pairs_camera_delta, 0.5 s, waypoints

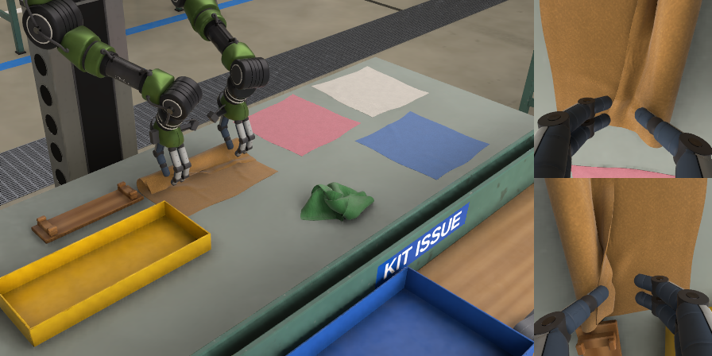R -232 -8 1614, 3 86 50, 68 35 -64, 30, tips 0 -26 146, 12 22 146, -12 21 147. L -82 -82 1733, 3 86 50, -68 -35 64, 27, tips 0 23 145, 12 -21 147, -12 -22 147. Base. Camera 1724, 2 -84 -54

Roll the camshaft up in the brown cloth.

R: position x=+1 y=-13 z=-10 rotation rx=-4.2 ry=+2.0 rz=-3.2 grip=-3 thumb thumb_x=+0 thumb_y=+3 thumb_z=+0 index index_x=+0 index_y=+0 index_z=+0 middle middle_x=+0 middle_y=+0 middle_z=+0 | L: position x=+1 y=-12 z=-10 rotation rx=-4.0 ry=+1.7 rz=-2.8 grip=-1 thumb thumb_x=+0 thumb_y=-1 thumb_z=+0 index index_x=+0 index_y=+0 index_z=+0 middle middle_x=+0 middle_y=+0 middle_z=+0 | base forward=+0 left=+0 turn_left=+0.0
